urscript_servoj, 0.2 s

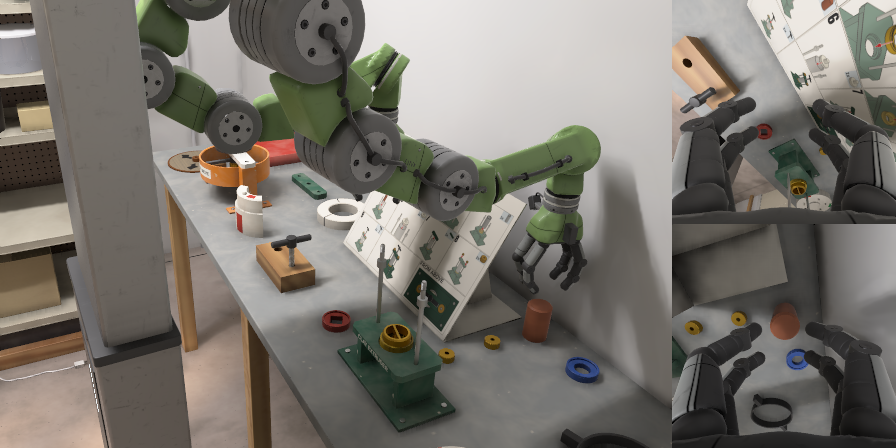R joints -7 25 24 44 142 114 162, 609 -137 130, 0 0 -100, 98 -22 0, 45, tips 19 -31 147, 18 31 146, -18 31 147, -18 -31 146. L joints -5 -35 79 65 125 141 -84, 427 169 215, 0 0 -100, 83 -55 0, 60, tips 19 38 147, 18 -38 147, -18 -37 147, -18 38 147. Torso joints 828. Base. Camera -204 -842 756, 42 78 -46, 89 -46 2
servoj([-0.1157, 0.4418, 0.4275, 0.7605, 2.4817, 1.9928, 2.8208]) # right
rq_move(163) # right
set_thumb([0.019, -0.031, 0.147]) # right
set_index([0.018, 0.031, 0.146]) # right
set_middle([-0.018, 0.031, 0.147]) # right
set_ring([-0.018, -0.031, 0.146]) # right
servoj([-0.0841, -0.6051, 1.3730, 1.1431, 2.1814, 2.4683, -1.4608]) # left
rq_move(135) # left
set_thumb([0.019, 0.038, 0.147]) # left
set_index([0.018, -0.038, 0.147]) # left
set_middle([-0.018, -0.037, 0.147]) # left
set_ring([-0.018, 0.038, 0.147]) # left
set_torso([0.828])
set_base([0.000, 0.000, 0.0000])

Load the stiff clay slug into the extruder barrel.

servoj([-0.1143, 0.4552, 0.3991, 0.7508, 2.5013, 1.9561, 2.8384]) # right
set_middle([-0.018, 0.031, 0.146]) # right
rq_move(134) # left
set_thumb([0.019, 0.037, 0.147]) # left
set_base([0.000, 0.000, 0.0001])
